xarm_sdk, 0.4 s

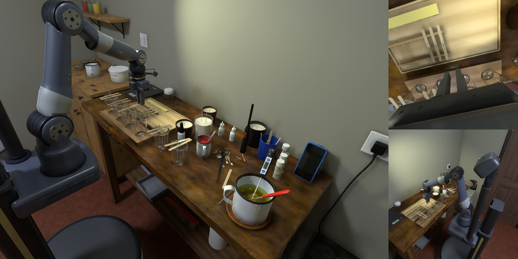R 481 82 123, 0 0 -100, 3 -100 0, 16. Base. Camera -57 -816 618, 61 58 -54, 71 -70 4
arm.set_servo_cartesian([481.2, 82.4, 123.4, -179.9, -0.1, 1.9])
arm.set_gripper_position(123)
base.move(0.0, 0.0, 0.0)

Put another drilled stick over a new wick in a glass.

arm.set_servo_cartesian([559.3, 127.0, 80.1, -180.0, 0.0, -0.1])
